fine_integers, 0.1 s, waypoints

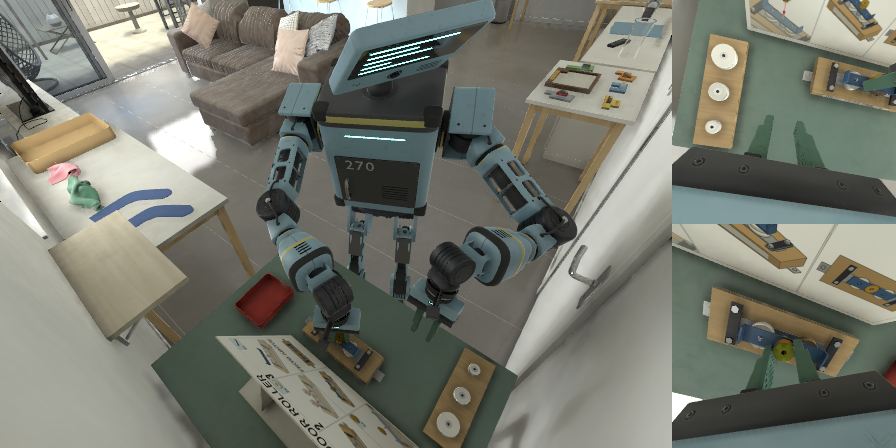R 559 -8 64, 1 0 -100, 15 -99 1, 27. L 525 197 129, 34 -16 -93, -42 -91 0, 30. Base. Camera 891 150 877, -65 -25 -72, -27 96 -9
55884,-776,6415,31278,2323,97,2668,52482,19724,12884,29321,-6516,5670,2982,0,0,0

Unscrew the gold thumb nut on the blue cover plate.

56045,-737,6501,28727,12341,56,0,52513,19756,12905,29328,-6516,5654,2982,21,30,-1
